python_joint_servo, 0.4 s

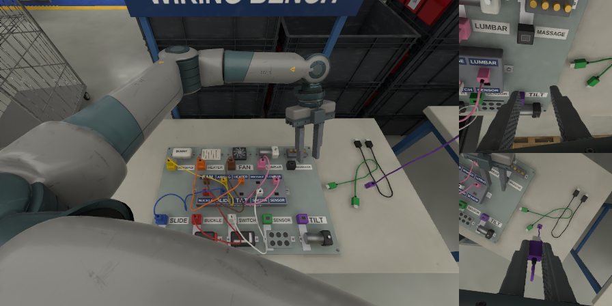R joints 133 49 -105 102 -60 101 12, 528 -301 472, 0 1 -100, 66 -75 0, 19. L joints 78 9 -86 85 -72 81 107, 497 -118 136, -44 -30 -85, 56 -83 0, 45. Torso joints 794. Base. Head 19 57. Camera 123 20 644, 51 17 -84, 32 -95 0
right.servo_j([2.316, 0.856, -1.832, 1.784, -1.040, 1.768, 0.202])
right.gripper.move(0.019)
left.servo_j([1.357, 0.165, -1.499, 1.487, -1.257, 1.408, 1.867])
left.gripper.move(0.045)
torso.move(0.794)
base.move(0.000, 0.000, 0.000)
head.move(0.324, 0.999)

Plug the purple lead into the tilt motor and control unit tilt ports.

right.gripper.move(0.000)
